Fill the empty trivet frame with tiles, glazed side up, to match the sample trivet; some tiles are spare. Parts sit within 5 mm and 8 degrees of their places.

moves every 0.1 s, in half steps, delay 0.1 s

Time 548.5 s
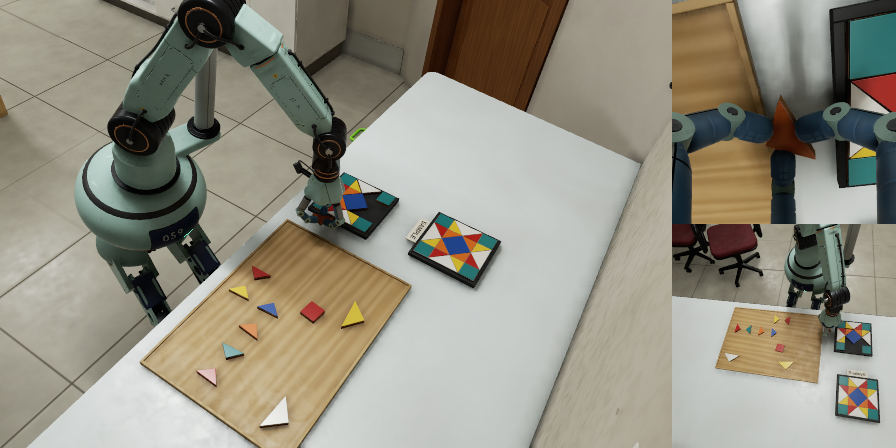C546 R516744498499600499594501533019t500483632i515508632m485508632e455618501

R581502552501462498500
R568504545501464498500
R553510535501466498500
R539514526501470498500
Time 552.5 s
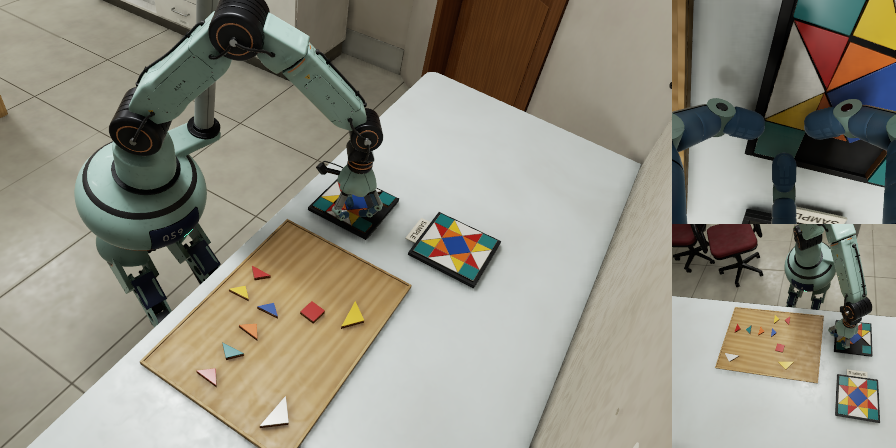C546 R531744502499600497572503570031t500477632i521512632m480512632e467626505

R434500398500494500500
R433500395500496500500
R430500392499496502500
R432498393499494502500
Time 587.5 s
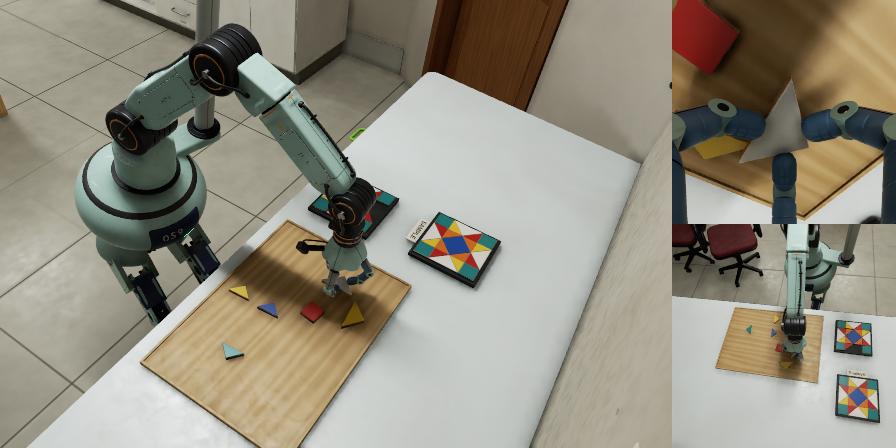C546 R526744451500600499542501591028t500477632i518511631m481511632e464631483

R542500614502434501500
R541500612503434499500i495494497
R541500612503434499500
R540500614502434501500
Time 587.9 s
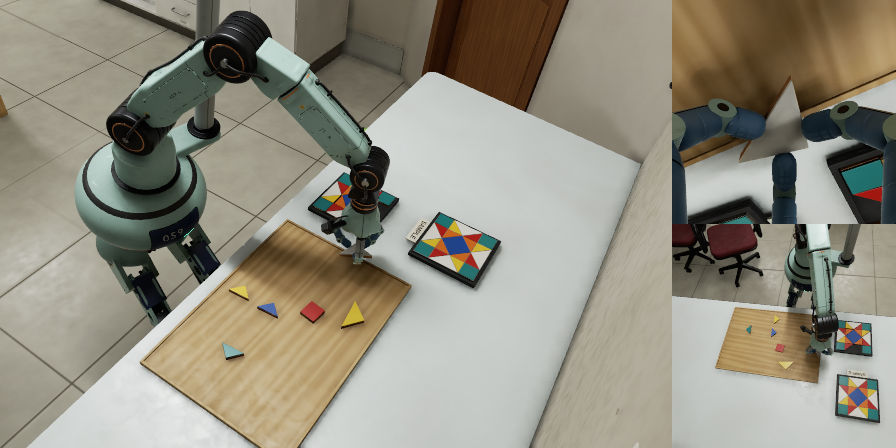C546 R535744476500600500493500600028t500477632i518511632m481511632e468630493

R541500612500434500500
R537502600503434499500
R531504589503434499500
R526508567503440499500
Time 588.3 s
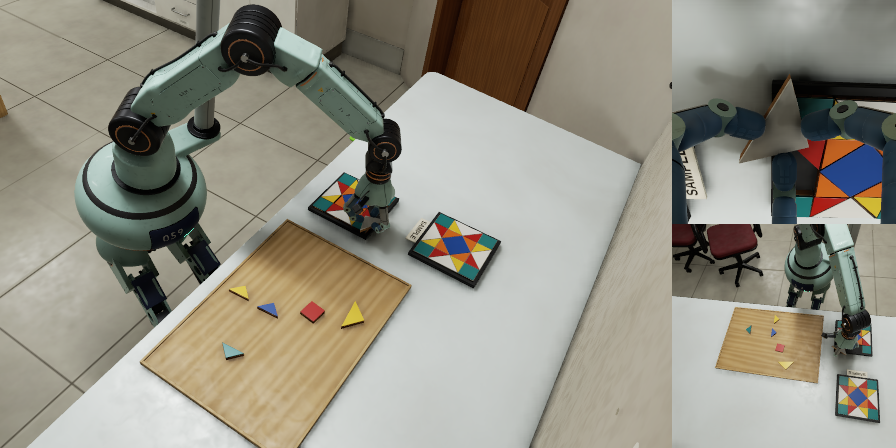C546 R543744498500600499450501587028t500477632i518511632m482511632e473633503

R520512550500448500500
R512514530500464500500
R504512517503480499500
R502506507503492499500t500506497i496495497m504495497
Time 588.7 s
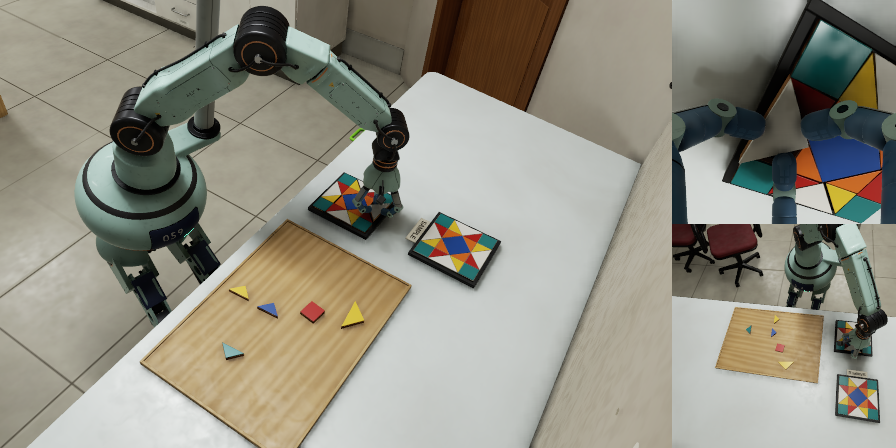C546 R548747512500600499418500557028t500477632i518511632m482511632e477636508

R500502500t500505497i498496498m503496498
hold
hold
R499500502501502503500
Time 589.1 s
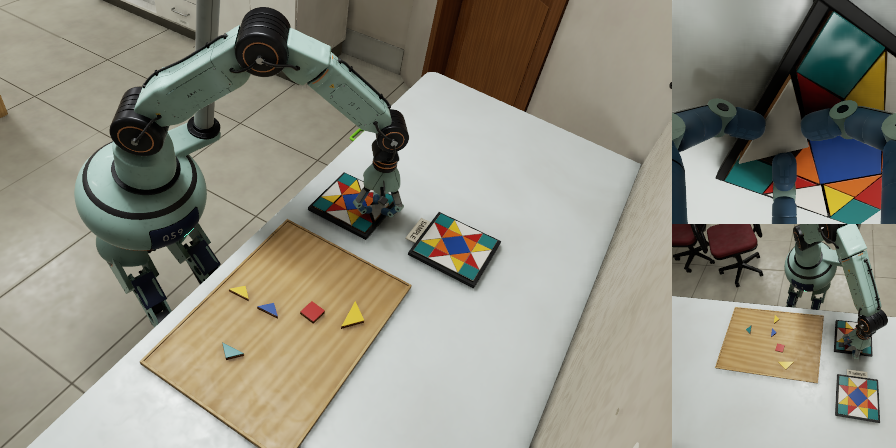C546 R548748513500600500416500553028t500477632i519511632m481511632e478636508

R500502506503502508500
R500506504
R499510502
R498512499
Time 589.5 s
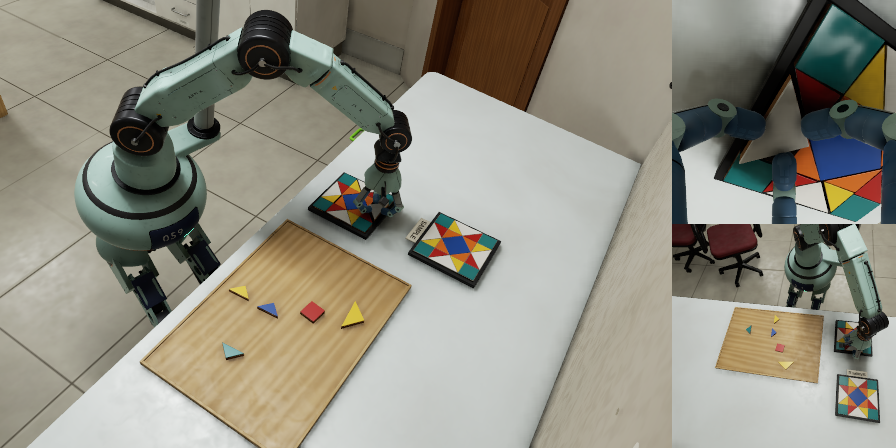C546 R548748514497600502416496554028t500477632i519511632m481511632e479638508

R499508497
R499504497
hold
hold
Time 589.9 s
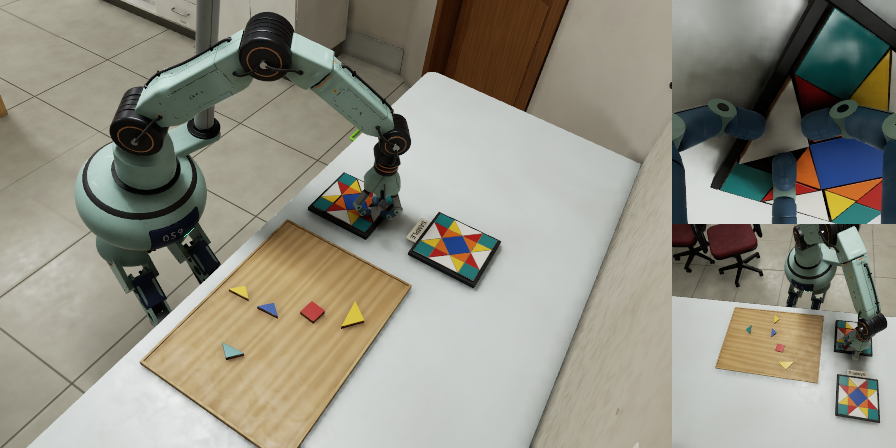C546 R548750513497600502416496554028t500477632i519511632m481511632e479638508

Rt500504498i498497498m502496498
Rt500501499i499499499m501499499
Rt500499500i501501500m499501500
Rt500497500i503502500m497502500
Rt500497500
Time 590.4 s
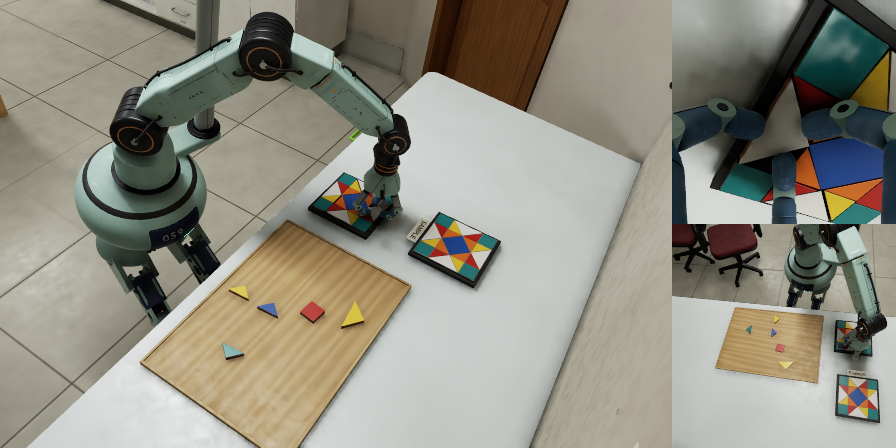C546 R548750513497600502416496554029t500477632i519511632m481511632e479638508

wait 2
Rt500500501
Rm499500501
Ri501500500
hold
R500498500t500501499i500500501m501500499
R500488500t500503499i497498499m504498498
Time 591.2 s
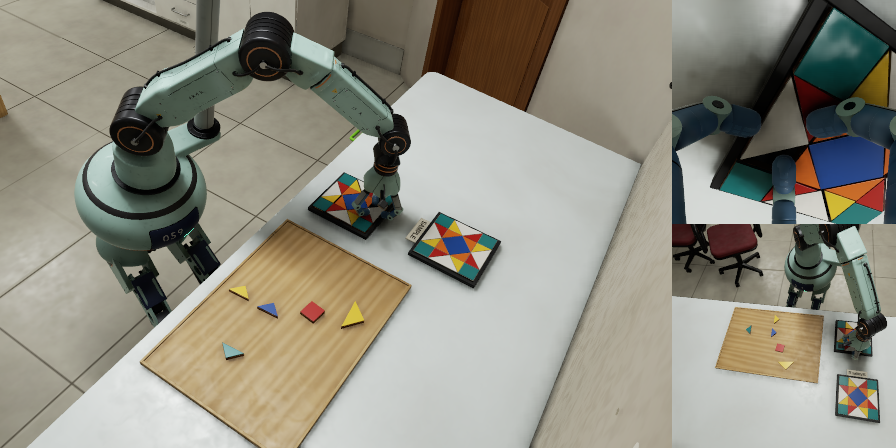C546 R548750513497600502416496554036t500474633i522513632m478513633e479638508

R499474497500502500500t500501500i500501500m501500500
R487470489500512500500t500502499i497499498m503498499
R472472477500524500500t500499500i500500501m500500501
R454482459498534499500t500502499i496498499m503498499
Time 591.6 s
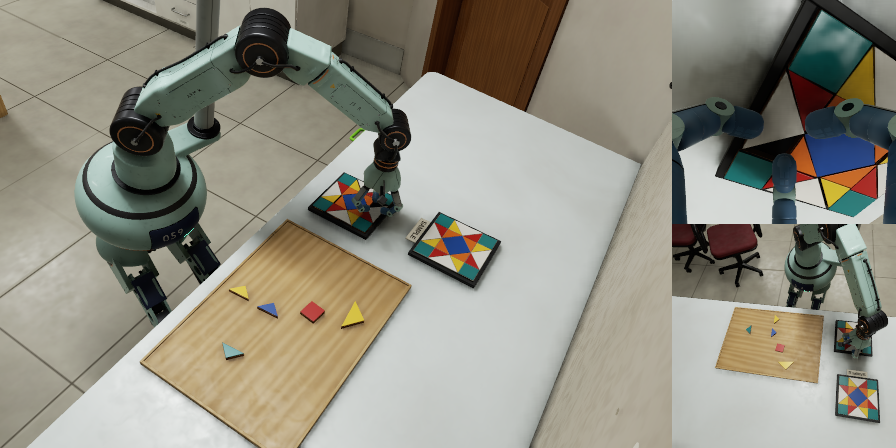C546 R547746512497600502418496557032t500476632i521512632m480512632e477635508

R438494442497540501500t500500501i500500501m499500501
R424498430497542501500
R415500425498542499500i502501501m498501501
R413498424498540499500
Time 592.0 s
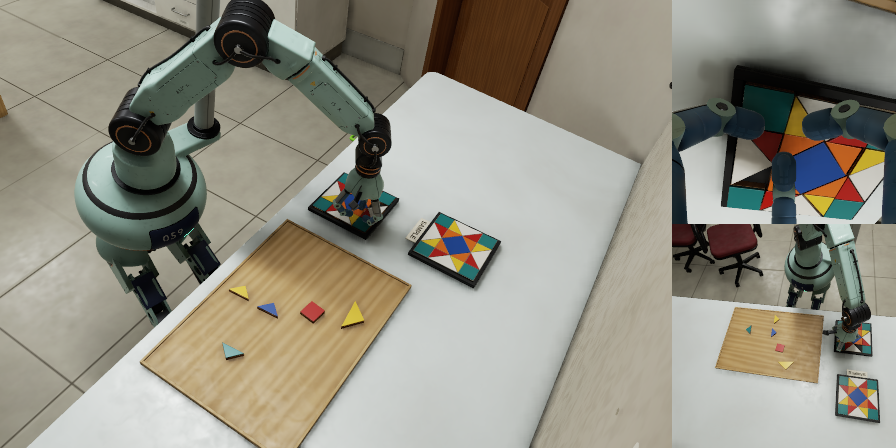C546 R534744501498600502438497578030t500477632i520511632m480511632e468627502

R414498422497542501500
R414500422497542501500
R413500424499542502500
R413498424499542502500
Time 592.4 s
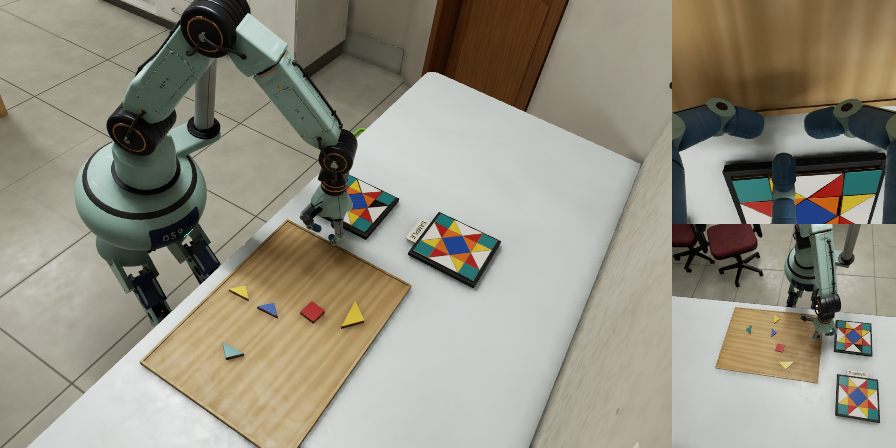C546 R515744484499600501465498594032t500476633i521512633m479512633e456620496

R414500422497542501500
R414500422497540501500
R414500422497542501500
R414504422497542501500
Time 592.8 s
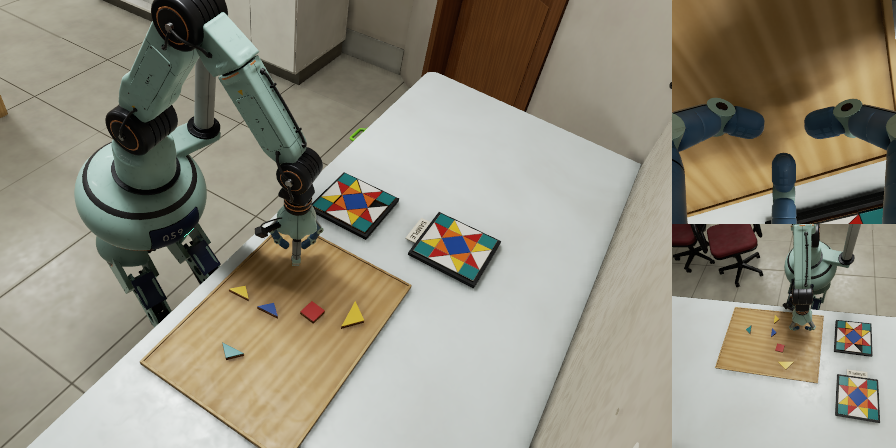C546 R496744467500600501496499600032t500476633i521512633m479512633e446616491

R417512426497542501500
R425514433497540501500
R438514444497540501500
R454514457497536501500
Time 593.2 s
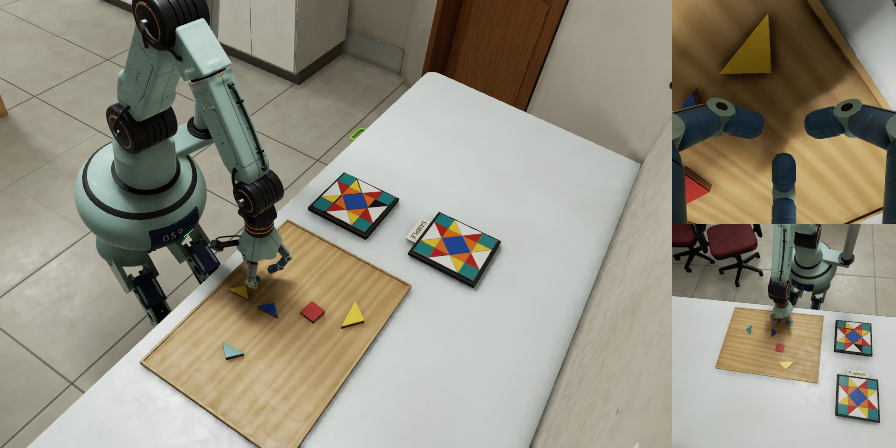C546 R478746451500600501528499596032t500476633i521512633m479512633e439615487

R470514472499526502500
R484510485499514502500
hold
hold
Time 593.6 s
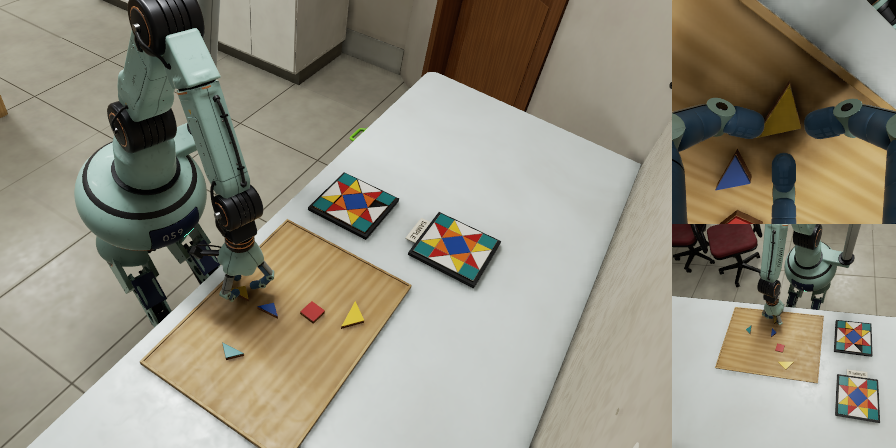C546 R471748445500600500546500589032t500476633i521512633m479512633e439616483

hold
R499510502t500502499i498499499m502499499
R497520503t500504498i495497497m505497497
R497522501t500502499i498499499m502499499
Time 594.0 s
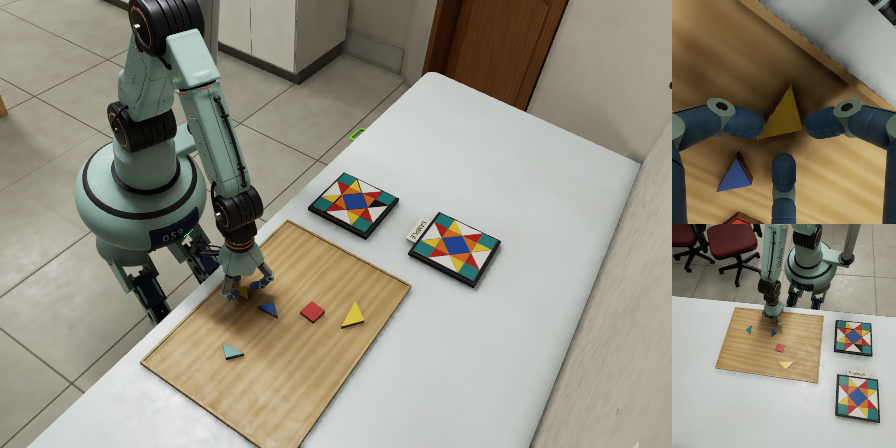C546 R471749445500600500547500589031t500477633i521512632m480512633e439616483

R499518502t500503499i496498498m504498498
R500510500t500498501i502501501m499501501
Rt500501500i498499500m502499500
Rt500499501i502501502m498501502
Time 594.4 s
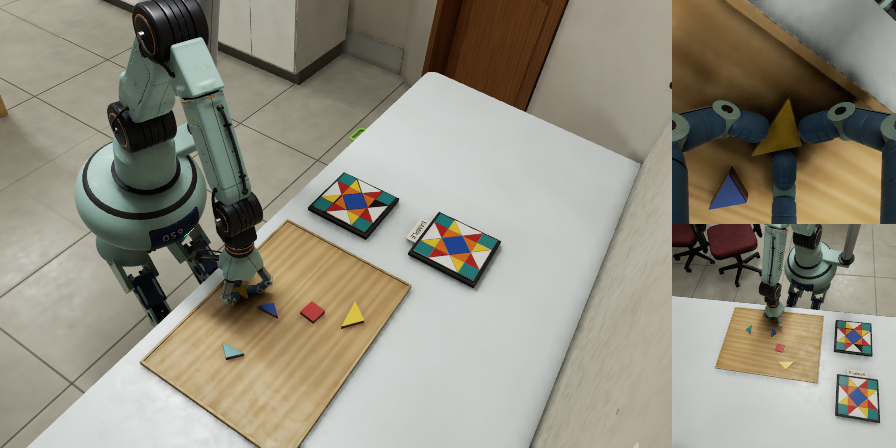C546 R470753445499600500546500589024t500480631i517510631m483510631e441618481

hold
Rt500504501i497498501m503498501
hold
Rt500504500
Rt500501498i498499498m502499498
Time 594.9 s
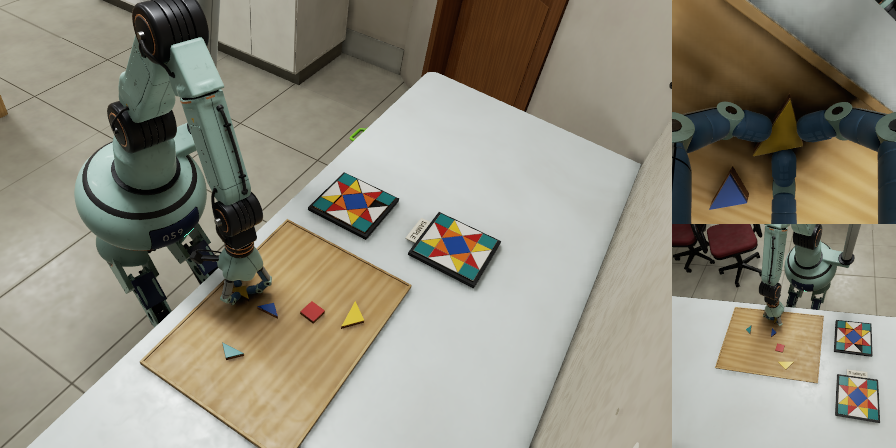C546 R470753445500600500546500589020t500482633i516509633m485509633e441618481

Rt500503497i495497496m505497496
Rt500506496i492495494m508495494
hold
hold
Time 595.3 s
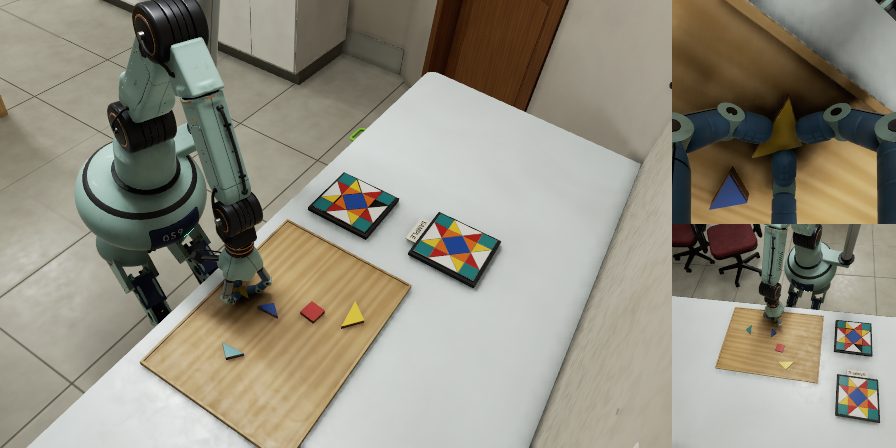C546 R470753445500600500546500589019t500483632i515509632m485509632e441618481

R500488500
R501476503
R511470511500496500500
R524472522500490500500
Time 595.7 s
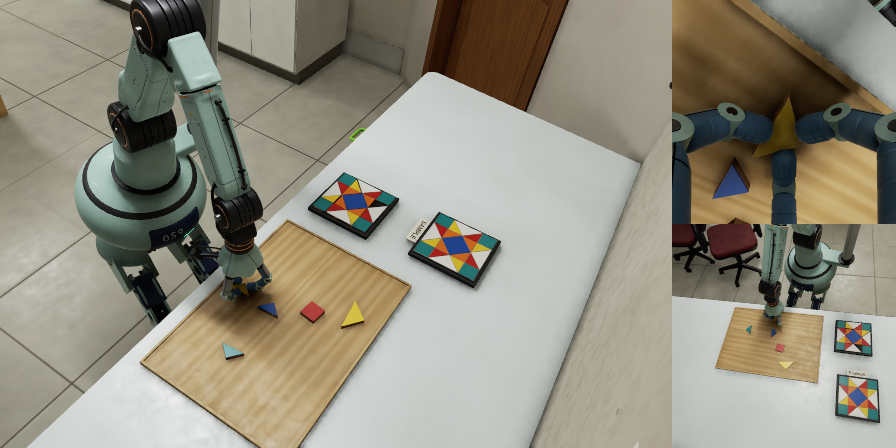C546 R471750445500600500546500589019t500483632i515509632m485509632e439617482

R543474538500486500500
R559480554500482500500
R573488568501480498500
R583496581503480499500
